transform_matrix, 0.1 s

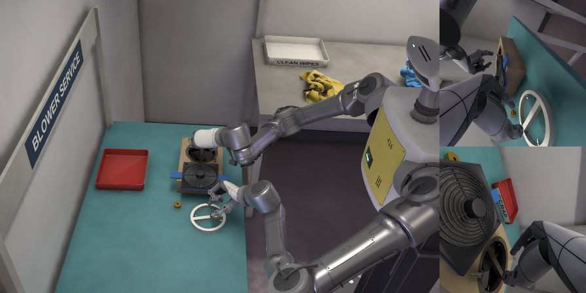R 640 -287 102, 3 -66 -75, 100 0 4, 20, tips 14 26 134, 17 76 135, 7 47 80, -11 44 71. L 596 -33 55, 65 12 -75, -23 97 -4, 20, tips 14 -25 134, 17 -76 135, 7 -47 80, -11 -44 71. Base. Camera 637 936 1162, -4 -76 -65, -100 0 6
right matrix: 0.027 0.999 0.027 0.640 0.753 -0.003 -0.657 -0.287 -0.657 0.038 -0.753 0.102; gripper: 0.020; thumb: 0.014 0.026 0.134; index: 0.017 0.076 0.135; middle: 0.007 0.047 0.080; ring: -0.011 0.044 0.071
left matrix: -0.724 -0.227 0.652 0.596 -0.196 0.973 0.121 -0.033 -0.661 -0.040 -0.749 0.055; gripper: 0.020; thumb: 0.014 -0.025 0.134; index: 0.017 -0.076 0.135; middle: 0.007 -0.047 0.080; ring: -0.011 -0.044 0.071
base: 0.000 0.000 0.000

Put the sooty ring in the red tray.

right matrix: 0.027 0.999 0.027 0.640 0.753 -0.003 -0.658 -0.288 -0.657 0.038 -0.753 0.096; gripper: 0.017; thumb: 0.014 0.029 0.134; index: 0.016 0.073 0.135
left matrix: -0.722 -0.218 0.657 0.597 -0.186 0.975 0.120 -0.032 -0.666 -0.035 -0.745 0.049; gripper: 0.017; thumb: 0.015 -0.028 0.134; index: 0.017 -0.073 0.135; ring: -0.011 -0.044 0.072
